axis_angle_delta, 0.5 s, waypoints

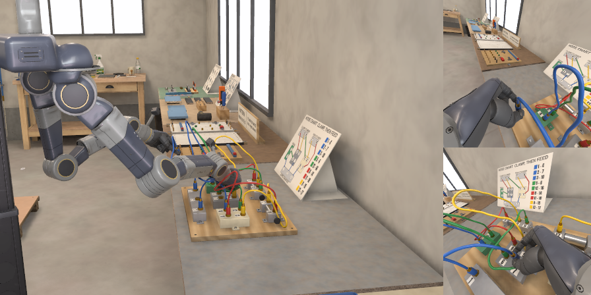R 648 5 958, 5 75 -65, 99 -11 -5, 2, tips 9 34 124, 16 56 127, 7 45 62, -10 44 55, -22 42 50. L 599 256 1033, 59 -44 -68, -59 -81 1, 2, tips 15 -35 124, 16 -58 125, 7 -46 62, -10 -44 55, -22 -42 50. Base. Camera -258 -1426 1524, 52 82 -25, 84 -54 -1

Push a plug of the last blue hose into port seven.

right position: 0.0 0.0 0.1; rotation: 0.97 0.01 0.24 0.2; gripper: 0.0; thumb: 0.8 1.9 -0.6; index: 0.3 -2.0 -0.7; middle: 0.0 0.0 0.1; ring: 0.0 0.0 0.1; little: 0.1 -0.1 0.1
left position: 0.1 -0.1 0.1; gripper: 0.0; thumb: 0.3 -1.4 -0.5; index: 0.2 1.2 -0.4; middle: 0.0 0.1 0.1; ring: 0.0 0.0 0.0; little: 0.0 0.0 0.0
